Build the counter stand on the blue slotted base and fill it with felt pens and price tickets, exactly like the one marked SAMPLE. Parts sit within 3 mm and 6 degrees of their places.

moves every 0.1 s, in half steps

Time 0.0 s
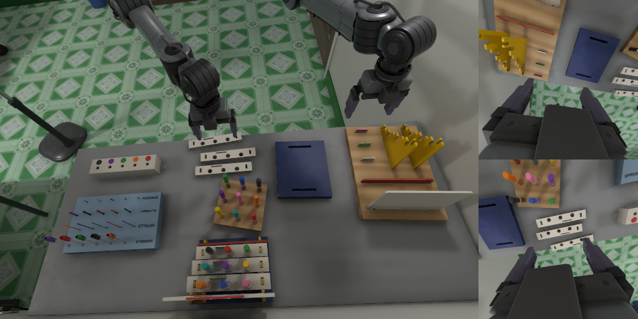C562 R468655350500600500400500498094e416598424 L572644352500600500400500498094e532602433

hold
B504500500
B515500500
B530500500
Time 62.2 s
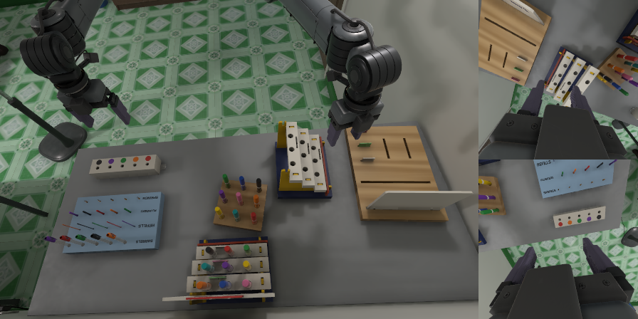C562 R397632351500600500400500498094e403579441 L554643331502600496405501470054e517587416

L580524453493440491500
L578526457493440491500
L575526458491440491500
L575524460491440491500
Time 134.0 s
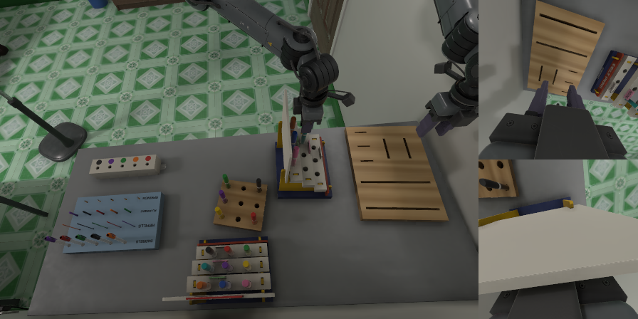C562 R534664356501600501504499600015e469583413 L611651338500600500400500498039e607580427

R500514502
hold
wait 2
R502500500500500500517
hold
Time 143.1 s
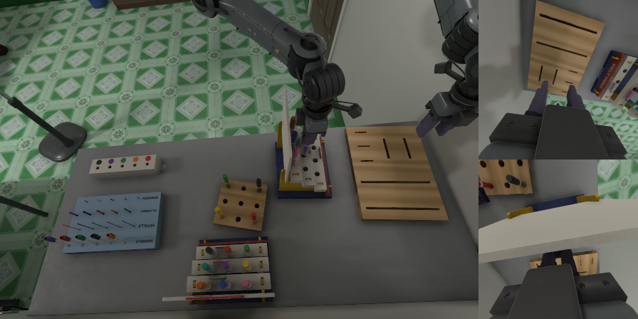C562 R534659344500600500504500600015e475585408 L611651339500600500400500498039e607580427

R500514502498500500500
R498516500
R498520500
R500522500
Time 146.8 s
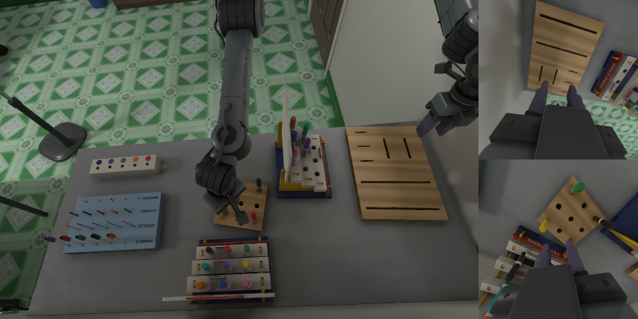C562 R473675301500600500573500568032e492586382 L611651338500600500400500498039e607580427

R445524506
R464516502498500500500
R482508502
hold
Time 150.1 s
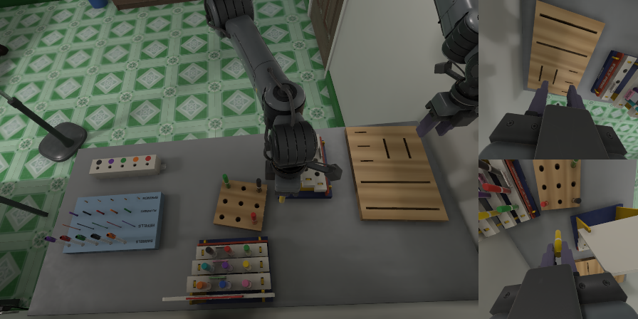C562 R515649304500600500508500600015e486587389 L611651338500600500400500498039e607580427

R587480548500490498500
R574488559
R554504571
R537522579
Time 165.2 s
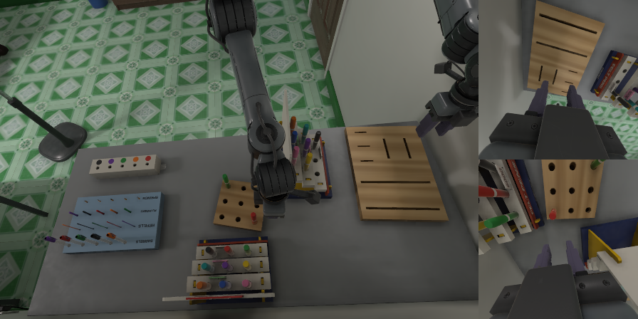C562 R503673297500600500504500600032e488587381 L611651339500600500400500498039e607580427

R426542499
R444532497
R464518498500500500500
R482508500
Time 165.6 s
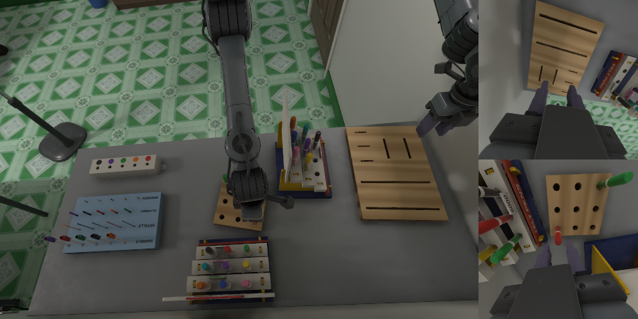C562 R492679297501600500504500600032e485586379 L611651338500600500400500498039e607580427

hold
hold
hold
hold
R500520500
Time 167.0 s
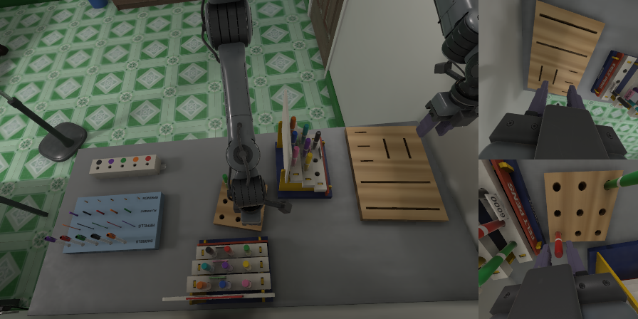C562 R491688297500600500504500600030e486586374 L611651339500600500400500498039e607580427

hold
hold
hold
R500496500
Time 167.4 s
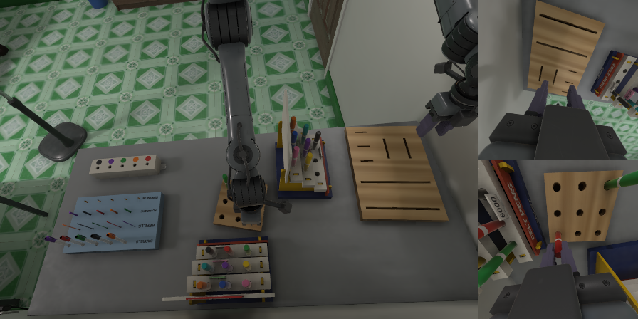C562 R491688297500600500504500600015e486586374 L611651339500600500400500498039e607580427

R500480500
R500462500
R502450500
R508442499
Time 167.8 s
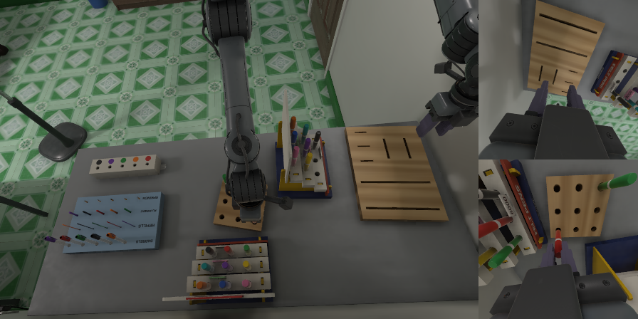C562 R492678297500600500504500600015e486586378 L611651339500600500400500498039e607580427

R524428503
R539414507
R555412512502500498500
R569420516502500496500
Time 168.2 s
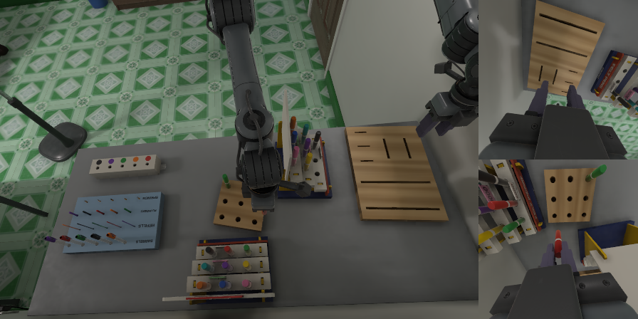C562 R501660299501600500504500600015e487587386 L611651339500600500400500498039e607580427

R582434522
R589450531502500498500
R592468541
R593478549500500498500
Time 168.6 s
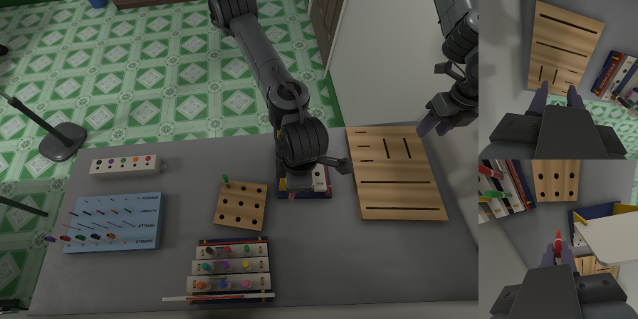C562 R521650306502600501504499600015e488587390 L611651338500600500400500498039e607580427

R592486559
R587494565
R574510569500500500500
R564526576500500502500
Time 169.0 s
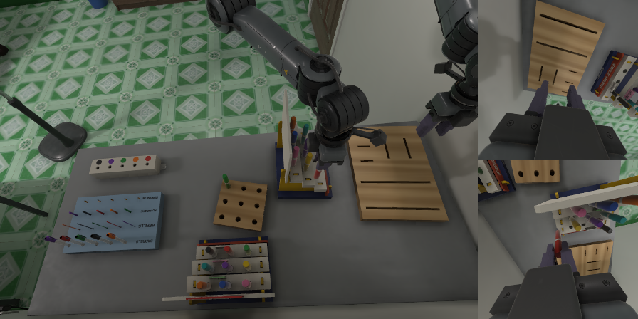C562 R539650321502600501504499600015e486587393 L611651338500600500400500498039e607580427

R545546580
R529558580500500502500
R515562576e477498525
R504558567
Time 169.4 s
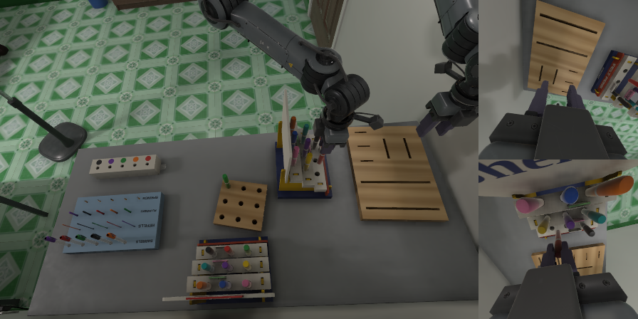C562 R545663338500600500504500600015e482587398 L611651339500600500400500498039e607580427

R499546546
R501534528
R501516510
R500504502
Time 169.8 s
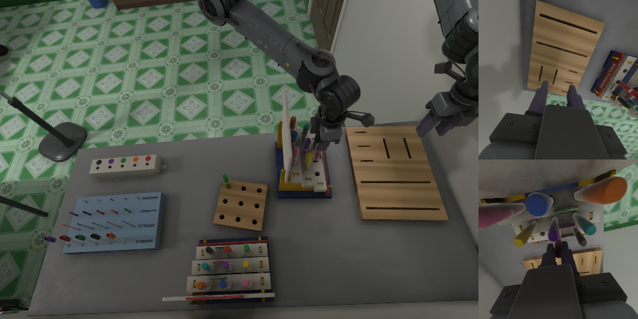C562 R545669344501600500504500600015e481587401 L611651339500600500400500498039e607580427

hold
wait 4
R502506500500500502500
R502514500498500504500
R502516500
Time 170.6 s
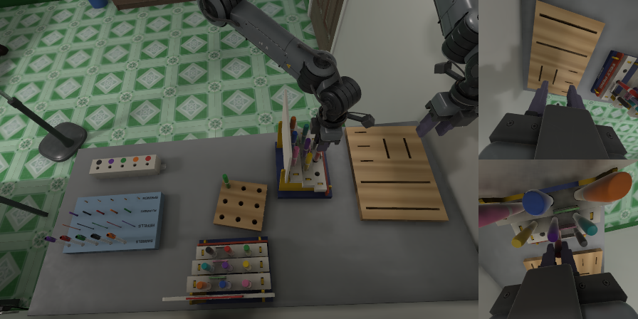C562 R545670344499600500504500600015e481587400 L611651338500600500400500498039e607580427

R500516500
R500520500
R500520500
R500514500
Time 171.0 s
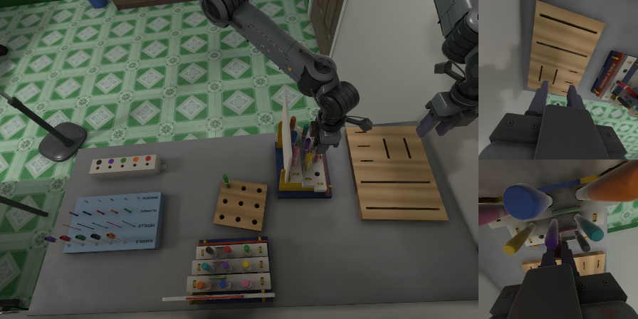C562 R545675344499600499504501600015e482587400 L611651339500600500400500498039e607580427

R500504500
hold
hold
R500500500500500500517
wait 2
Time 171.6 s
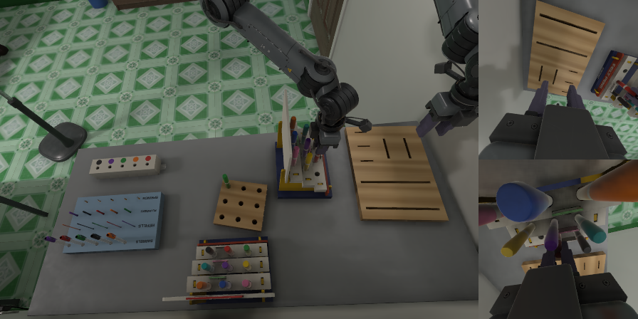C562 R545675344499600499504501600016e483587400 L611651339500600500400500498039e607580427

hold
hold
hold
R500488500
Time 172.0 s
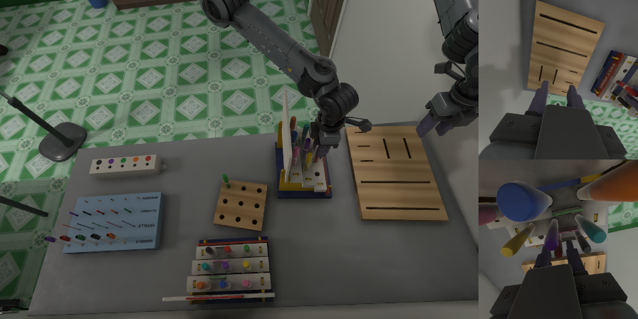C562 R545675344499600499504501600032e483587400 L611651339500600500400500498039e607580427

R500466500
R500454486
R499456460
R500458432502500500500
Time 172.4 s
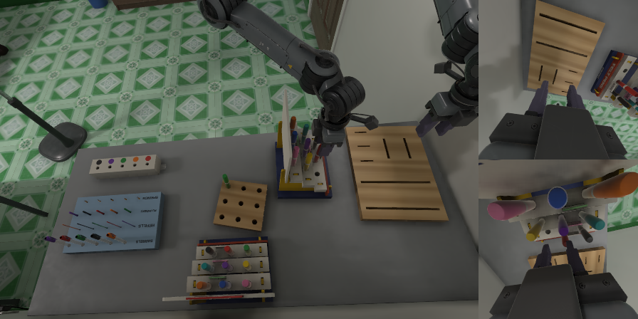C562 R545665338499600499504501600032e481587398 L611651339500600500400500498039e607580427

R498462411
R488468398502500500500
R476476397504500500500
R461486403
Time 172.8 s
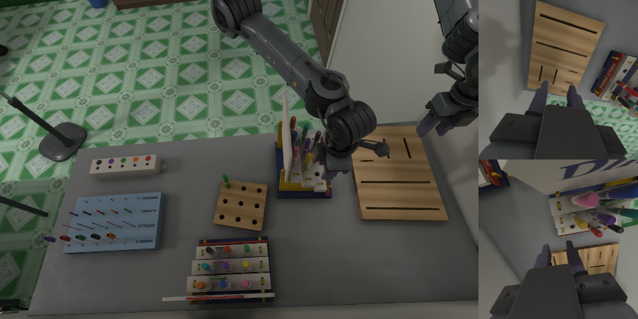C562 R541659316499600502503498600032e490587389 L611651338500600500400500498039e607580427

R442494413502500500500
R422500430502500500500
R407504449
R399512470500500500500
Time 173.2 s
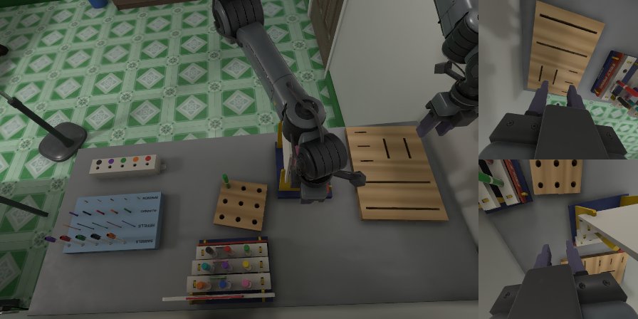C562 R523659302500600503503497600032e491587382 L611651338500600500400500498039e607580427

R394520492
R394524512
R398526528e471502541
R403528541498500500500e474500551
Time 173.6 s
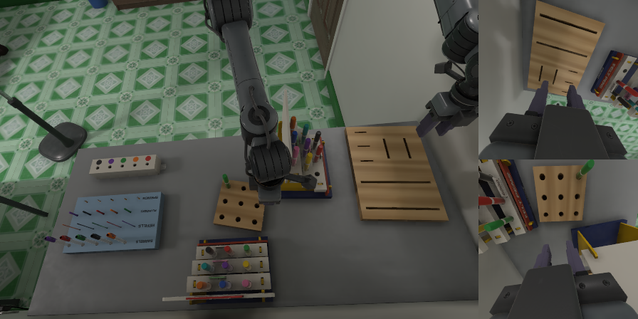C562 R500665305500600503503497600032e486587388 L611651338500600500400500498039e607580427

R407528552496500500500e481498560
R414530562e487496563
R420532565498500500500e489494559
R424536564
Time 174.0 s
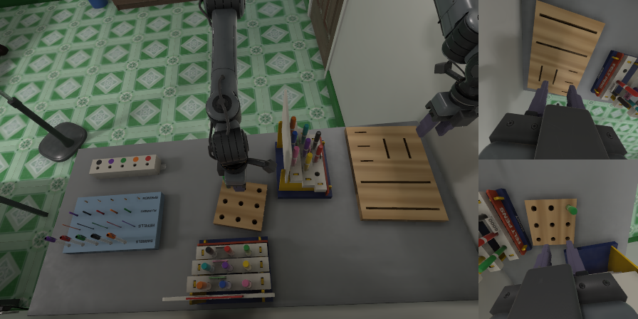C562 R481672319500600501503499600032e483586402 L611651339500600500400500498039e607580427

R431538560498500500500
R446534548
R462526534
R478514518
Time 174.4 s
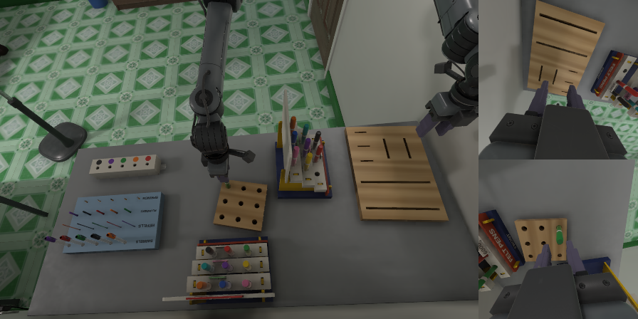C562 R470679328501600500503500600032e482585409 L611651339500600500400500498039e607580427

R491506507
hold
hold
hold
hold
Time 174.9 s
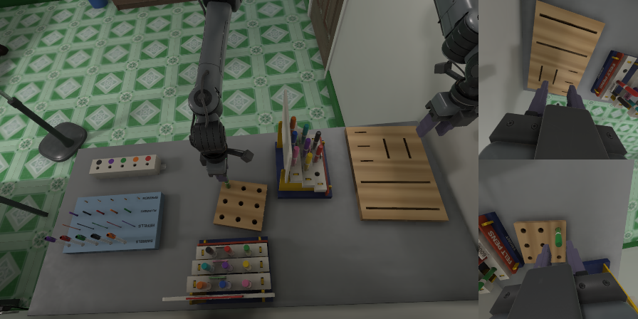C562 R469679329500600500503500600032e482585409 L611651339500600500400500498039e607580427

R500518500
R502538502
R502540500500502500500
R500532500
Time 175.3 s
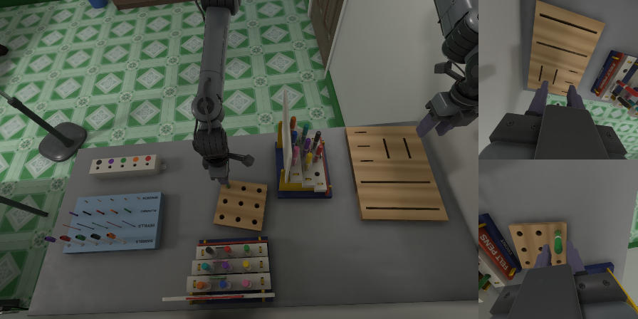C562 R470686329500600500504500600032e481586406 L611651339500600500400500498039e607580427

R500518500
hold
hold
R500500500500500500468
hold
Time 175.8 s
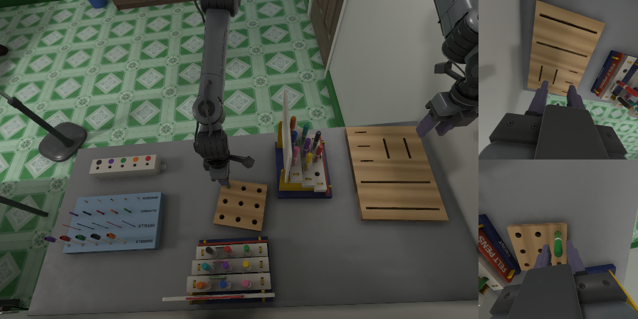C562 R470688329500600500504500600032e480586405 L611651339500600500400500498039e607580427

hold
hold
hold
hold
R500496500
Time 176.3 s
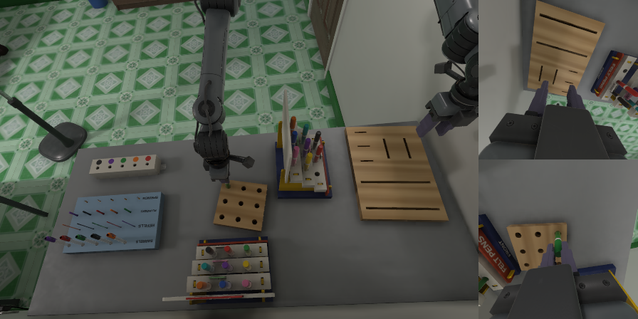C562 R470688329500600500504500600015e480586405 L611651339500600500400500498039e607580427

R498480500
R500464498
R502458498
R509458495
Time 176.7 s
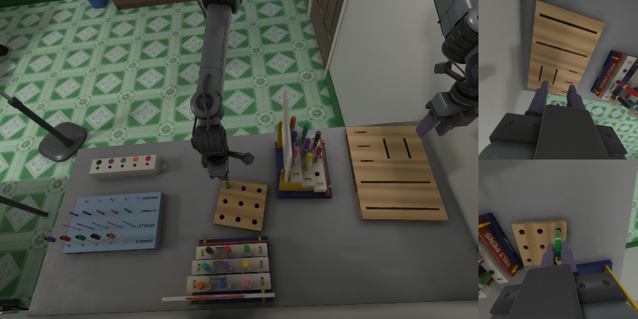C562 R470681329500600500504500600015e482585408 L611651338500600500400500498039e607580427

R530456485
R554450472502498500500
R567446463
R569444458
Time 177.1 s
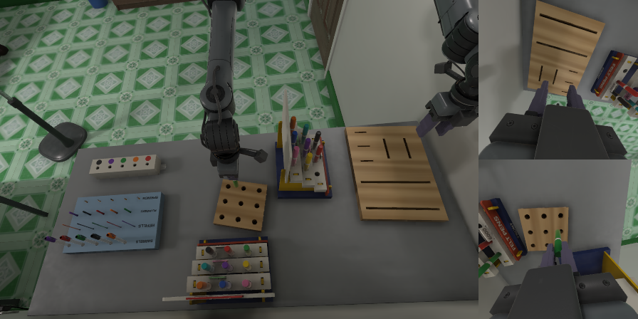C562 R480670323500600501503499600015e484585408 L611651339500600500400500498039e607580427

R566440453502500502500
R564436449
R560438449
R564444453
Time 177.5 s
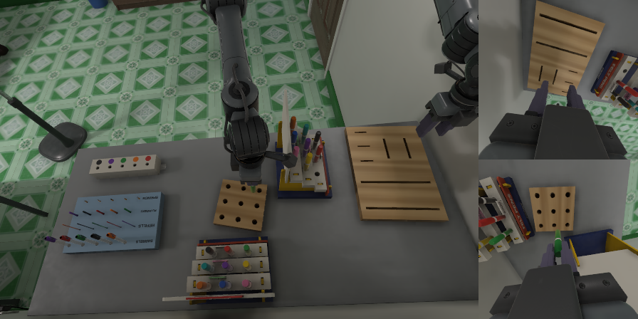C562 R494656312499600502503498600015e484587400 L611651338500600500400500498039e607580427

R571458462
R580476473502500500500
R592492489
R598500501
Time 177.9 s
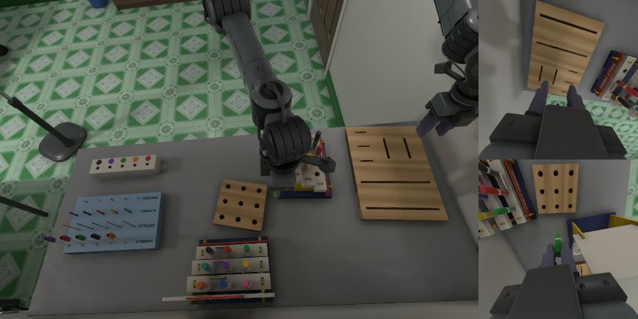C562 R512650306499600503504497600015e485587391 L611651338500600500400500498039e607580427

R597498515498500498500
R591494529
R583502546498500498500
R574518559498500498500
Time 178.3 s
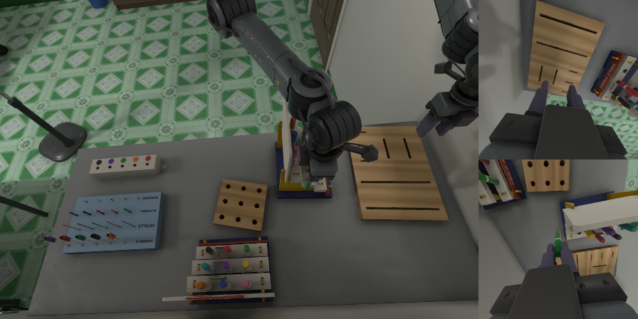C562 R533650312499600501504499600015e487587389 L611651338500600500400500498039e607580427

R561538567
R551552566498500498500
R533562558e490500517
R517564548
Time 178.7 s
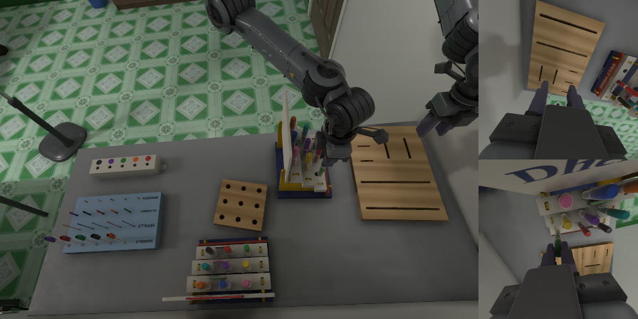C562 R544660327500600500504500600015e485587393 L611651339500600500400500498039e607580427

R503550529
R502534516
R500518504
hold
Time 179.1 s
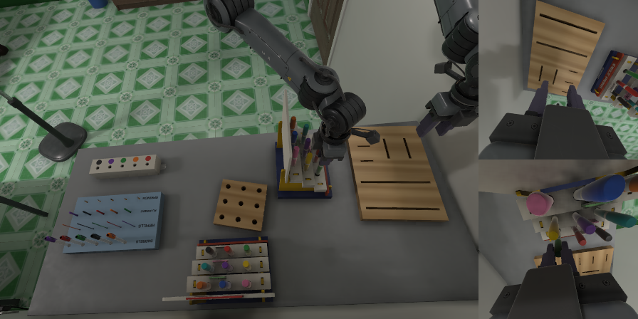C562 R544669331501600501504499600015e485587394 L611651339500600500400500498039e607580427

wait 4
R500500500
hold
hold
R502506502500500502500
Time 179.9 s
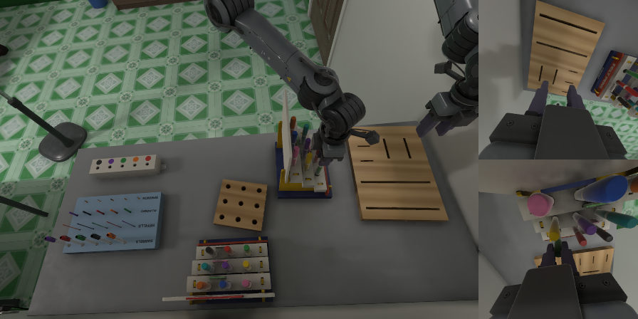C562 R544669331501600500504500600015e485587394 L611651339500600500400500498039e607580427

R504514502
R504516500
R502516500
R500518500
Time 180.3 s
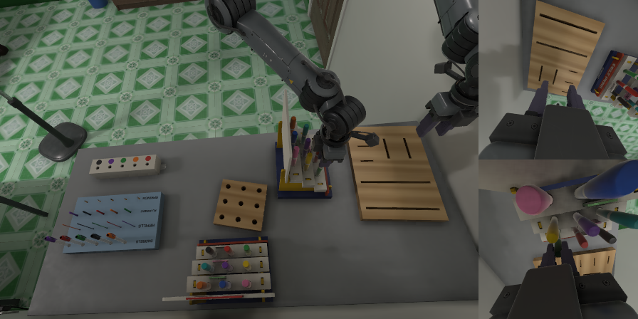C562 R545672331500600500504500600015e486587393 L611651339500600500400500498039e607580427

R500522500
R500514500
hold
hold
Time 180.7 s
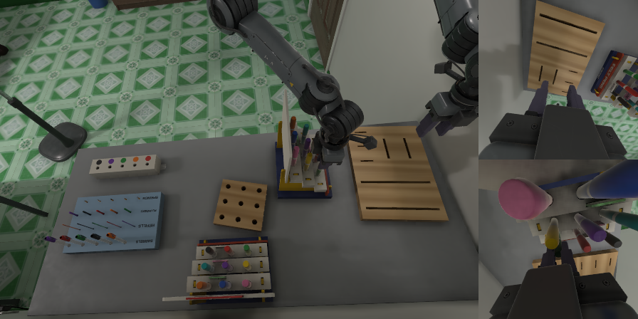C562 R545675331500600500504500600015e487587392 L611651339500600500400500498039e607580427

R500500500500500500517
hold
hold
hold
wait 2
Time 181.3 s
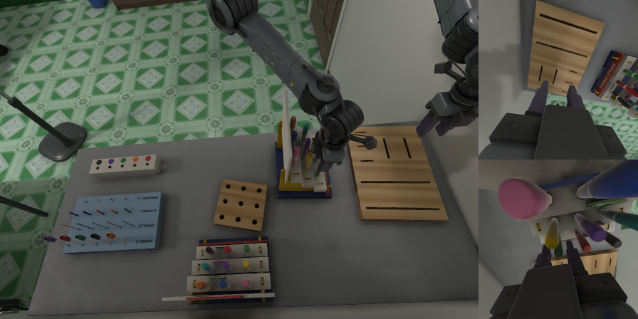C562 R545675331500600500504500600032e487587392 L611651339500600500400500498039e607580427

R500496500
R500472500
R500444500500500502500
R502428498500500504500
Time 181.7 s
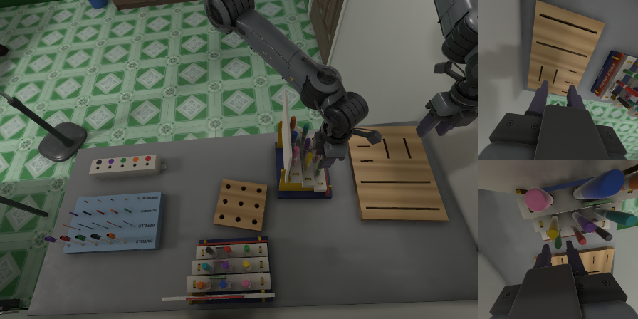C562 R545667331499600500504500600032e485587393 L611651339500600500400500498039e607580427

R513424495498500504500
R529434495500500502500
R544450499502500498500
R548466502
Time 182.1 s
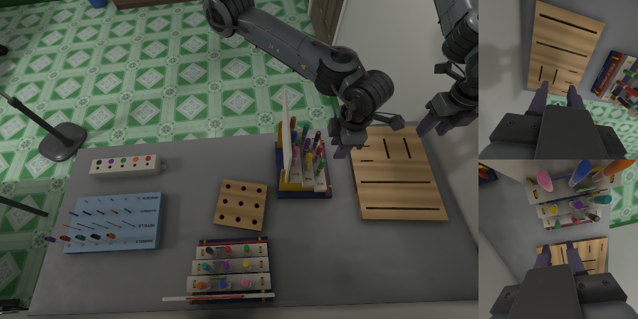C562 R553653331499600500504500600032e485587391 L611651338500600500400500498039e607580427

R538482502502500498500
R520492500
hold
hold
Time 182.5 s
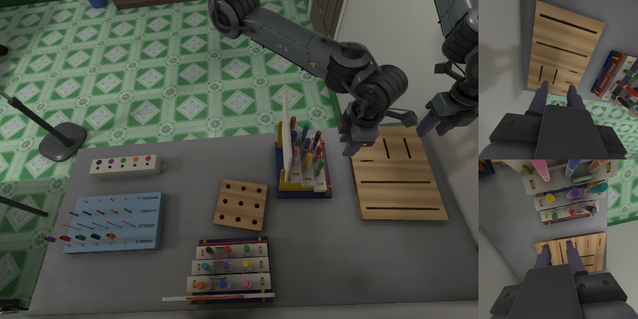C562 R556651331499600501504499600032e488587389 L611651339500600500400500498039e607580427

hold
hold
hold
hold
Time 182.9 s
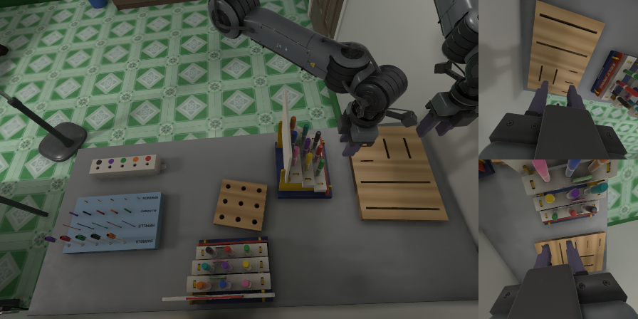C562 R556652331499600501504499600032e488587389 L611651339500600500400500498039e607580427

hold
hold
hold
hold
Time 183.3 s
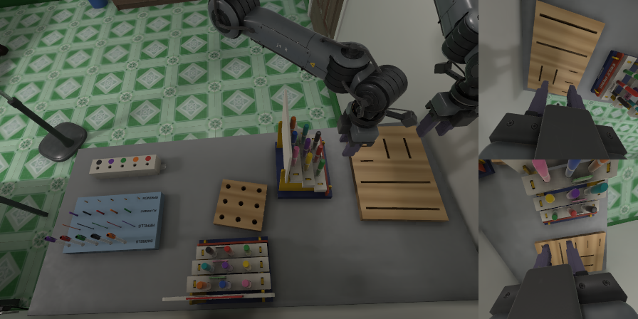C562 R556652331499600501504499600032e488587389 L611651339500600500400500498039e607580427

done
